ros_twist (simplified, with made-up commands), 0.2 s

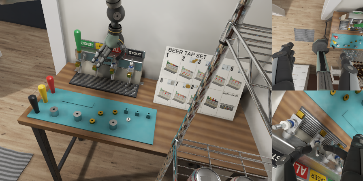R 648 -365 170, -1 0 -100, -70 71 0, 28, tips 0 -24 129, 23 98 133, 0 22 131, -23 100 131. L 537 144 543, 0 0 -100, 0 -100 0, 126, tips 0 76 145, 23 -74 147, 0 -74 147, -23 -74 147. Base. Camera -111 -552 671, 75 5 -66, 17 -98 12

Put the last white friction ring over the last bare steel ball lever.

right_twist: {linear: {x: -0.001, y: 0.000, z: 0.063}, angular: {x: 0.00, y: 0.00, z: 0.00}}
right_gripper: {position: 0.028}
right_thumb: {thumb_x: 0.000, thumb_y: 0.000, thumb_z: 0.000}
right_index: {index_x: 0.000, index_y: 0.000, index_z: 0.000}
right_middle: {middle_x: 0.000, middle_y: 0.000, middle_z: 0.000}
right_ring: {ring_x: 0.000, ring_y: 0.000, ring_z: 0.000}
left_twist: {linear: {x: 0.000, y: 0.000, z: 0.000}, angular: {x: 0.00, y: 0.00, z: 0.00}}
left_gripper: {position: 0.126}
left_thumb: {thumb_x: 0.000, thumb_y: 0.000, thumb_z: 0.000}
left_index: {index_x: 0.000, index_y: 0.000, index_z: 0.000}
left_middle: {middle_x: 0.000, middle_y: 0.000, middle_z: 0.000}
left_ring: {ring_x: 0.000, ring_y: 0.000, ring_z: 0.000}
cmd_vel: {linear: {x: 0.000, y: 0.000}, angular: {z: 0.00}}
